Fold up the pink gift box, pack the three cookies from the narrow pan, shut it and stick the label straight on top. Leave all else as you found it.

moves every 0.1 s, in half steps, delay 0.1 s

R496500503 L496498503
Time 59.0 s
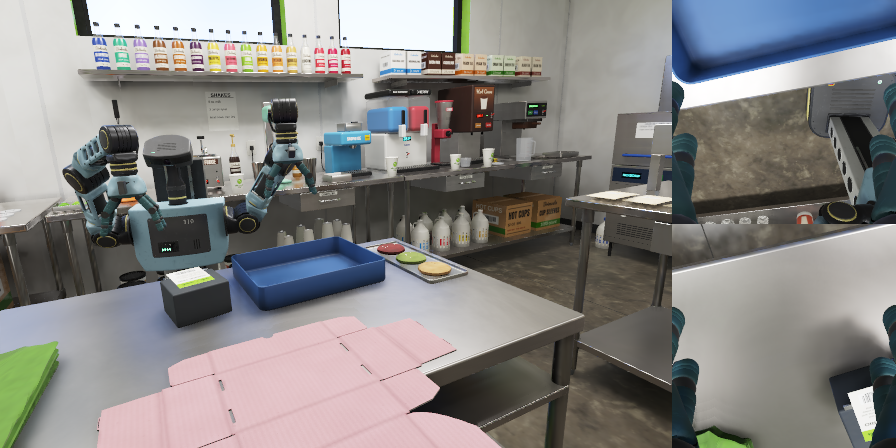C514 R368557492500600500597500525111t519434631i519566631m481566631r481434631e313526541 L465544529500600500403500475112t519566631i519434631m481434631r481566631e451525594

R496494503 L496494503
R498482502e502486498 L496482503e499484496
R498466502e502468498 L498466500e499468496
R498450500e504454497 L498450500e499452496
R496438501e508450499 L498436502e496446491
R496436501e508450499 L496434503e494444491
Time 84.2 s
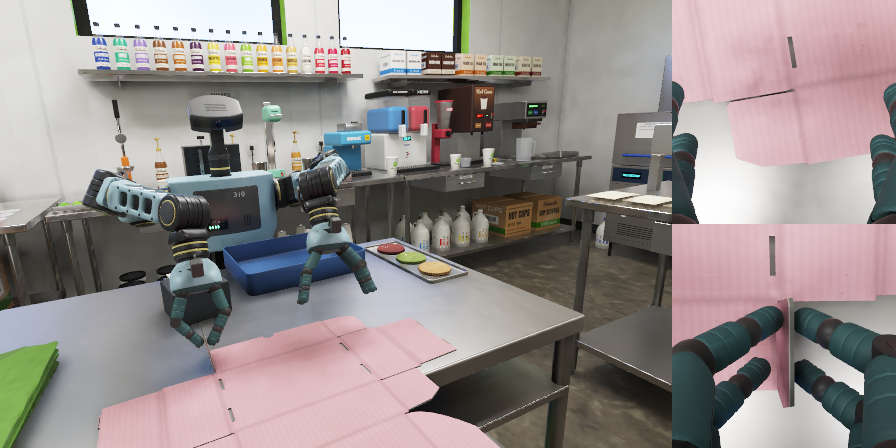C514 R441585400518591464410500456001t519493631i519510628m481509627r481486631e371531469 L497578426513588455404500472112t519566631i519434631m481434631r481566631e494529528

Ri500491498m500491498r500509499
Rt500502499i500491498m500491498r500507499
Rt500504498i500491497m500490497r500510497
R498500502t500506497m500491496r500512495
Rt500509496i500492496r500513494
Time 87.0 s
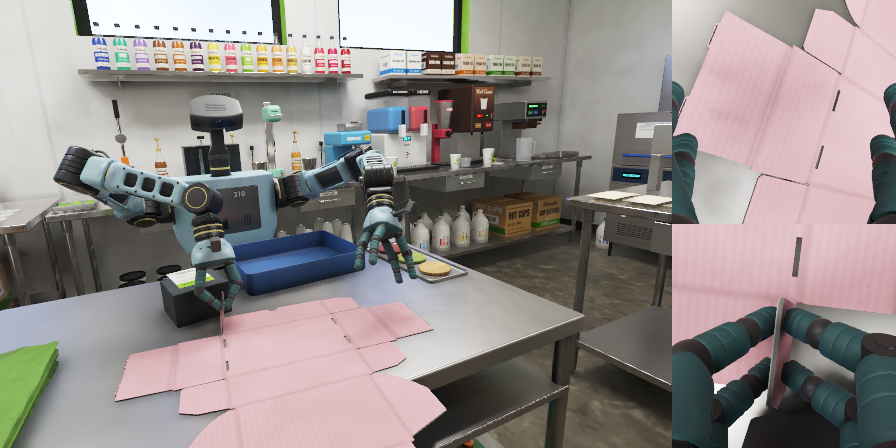C514 R438585433518591464410500456000t519492630i519506628m481504627r481491631e356518473 L523573441500576436431453444112t519566631i519434631m481434631r481566631e518528554

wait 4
L496498501
hold
hold
hold
R498500502500498500500t500501500i500504502m500505503r500503499 L503500495494490509500t500494500i500506500m500506500r500494500
R500500502t500506497i500495499m500496499r500512495 L510502490488480521500t500488500i500512500m500512500r500488500
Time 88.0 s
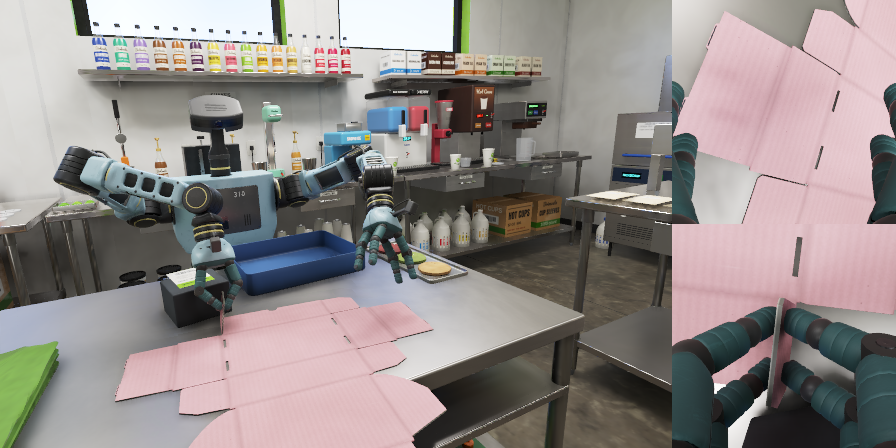C514 R438585433518592464410500456000t519492630i519506628m481504627r481490631e356519473 L523573441500576435431453444112t519566631i519434631m481434631r481566631e518528554

R500500502500496500500t500512494i500486494m500487494r500521490 L518504486481472528500t500488500i500512500m500511500
R502500502t500513493i500481490m500482490r500523487 L520504486479470530500t500489500i500511500m500510500r500490500
R501500504500496500500 L518504486479470530500t500489500i500511500m500510500r500490500
R501500504500496500500 L517502485479470530500t500495500i500510500m500510500r500490500
L517504485480470532500t500496500i500504500m500503500r500491500
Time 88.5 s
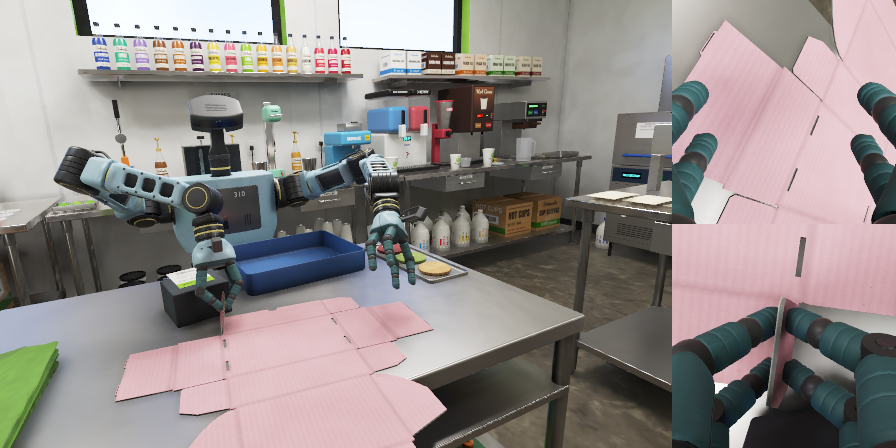C514 R439586433518592464411500454000t519494630i519507628m481505628r481492631e356519473 L527574438499567426455434440079t519547631i519451631m481451632r481550632e520531555

L518504486481470530500t500497500i500504500m500503500r500497500
L511502492488480521500t500500499i500499500m500499500r500501500
Lt500496500i500507500m500507500r500494500
L498498500496496503500t500498500i500502500m500503500r500498500
L498498500t500493500i500508500m500508500r500492500
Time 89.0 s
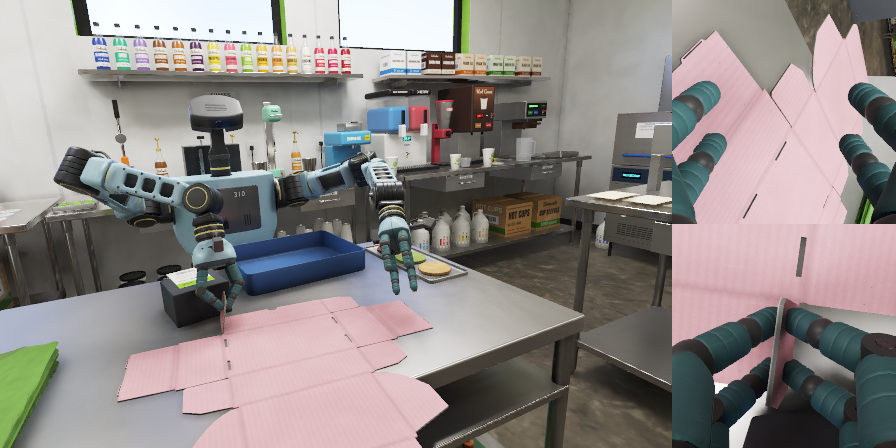C514 R439586434518592464411500454000t519494630i519507628m481505628r481492631e356519473 L530575435501560420476422442070t519543631i519457631m481456632r481543632e521533556

Lt500501500i500499500m500500499r500501500
Lt500502500r500502499
hold
hold
hold
